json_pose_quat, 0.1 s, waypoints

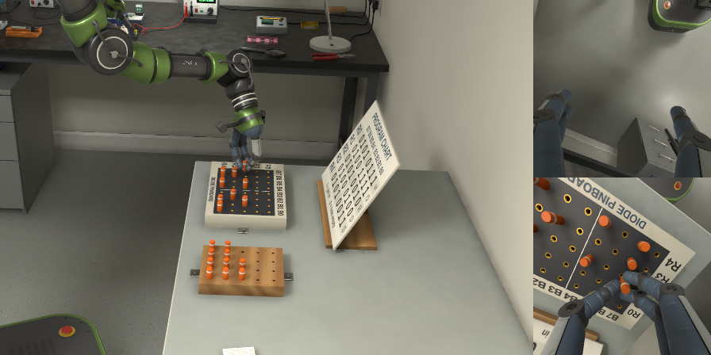R 573 -195 67, 0 0 -100, -21 98 0, 0, tips 0 -9 145, 12 9 146, -12 2 143. L 441 594 138, 0 0 -100, -100 0 0, 126, tips 0 75 145, 12 -74 147, -12 -74 147. Base. Camera -85 -1660 895, 39 79 -47, 91 -41 5
{"right": {"position": [0.573, -0.195, 0.067], "rotation": [0.000, 0.104, -0.995, 0.000], "gripper": 0.000, "thumb": [0.000, -0.009, 0.145], "index": [0.012, 0.009, 0.146], "middle": [-0.012, 0.002, 0.143]}, "left": {"position": [0.441, 0.594, 0.138], "rotation": [0.001, 0.707, -0.707, 0.000], "gripper": 0.126, "thumb": [0.000, 0.075, 0.145], "index": [0.012, -0.074, 0.147], "middle": [-0.012, -0.074, 0.147]}, "base": [0.000, 0.000, 0.000]}

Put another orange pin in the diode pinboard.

{"right": {"position": [0.577, -0.199, 0.047], "rotation": [0.001, 0.103, -0.995, 0.000], "thumb": [0.000, 0.003, 0.140], "index": [0.012, -0.005, 0.139], "middle": [-0.012, -0.002, 0.141]}, "left": {"position": [0.442, 0.593, 0.138]}}
